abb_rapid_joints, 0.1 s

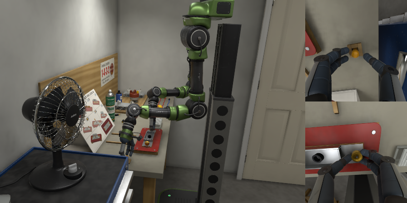R joints -38 -16 111 33 -72 123, 298 21 50, -1 0 -100, 2 -100 0, 18, tips 0 -18 145, 12 19 147, -12 15 146. L joints 17 -12 106 -35 -73 -119, 388 376 41, 0 0 -100, 28 96 0, 34, tips 0 26 145, 12 -25 147, -12 -26 146. Torso joints 750. Base. Camera 139 1495 700, 10 -95 -30, -99 -12 4
T_ROB_R: MoveAbsJ [-37.8,-15.6,110.8,33.1,-72.1,123.0], vmax, fine, tool0;
T_ROB_R: g_MoveTo 17.9;
T_ROB_R: Set_thumb [0.0,-18.2,145.3];
T_ROB_R: Set_index [11.5,18.8,146.6];
T_ROB_R: Set_middle [-11.5,14.8,146.0];
T_ROB_L: MoveAbsJ [16.7,-12.3,106.4,-34.5,-73.2,-118.8], vmax, fine, tool0;
T_ROB_L: g_MoveTo 34.2;
T_ROB_L: Set_thumb [0.0,26.2,145.4];
T_ROB_L: Set_index [11.5,-24.7,146.6];
T_ROB_L: Set_middle [-11.5,-25.6,146.2];
Set_torso [749.9];
Set_base [0.0,0.0,0.0];

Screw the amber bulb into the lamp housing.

T_ROB_R: MoveAbsJ [-37.6,-15.6,111.2,33.2,-72.7,123.0], vmax, fine, tool0;
T_ROB_R: g_MoveTo 23.1;
T_ROB_R: Set_thumb [0.0,-21.2,145.3];
T_ROB_R: Set_index [11.5,21.8,146.6];
T_ROB_R: Set_middle [-11.5,18.8,146.0];
T_ROB_L: MoveAbsJ [16.6,-12.4,104.9,-34.9,-71.8,-117.6], vmax, fine, tool0;
T_ROB_L: Set_thumb [0.0,26.1,145.4];
T_ROB_L: Set_index [11.5,-25.2,145.9];
T_ROB_L: Set_middle [-11.5,-26.2,146.1];
Set_base [0.0,-0.1,0.0];
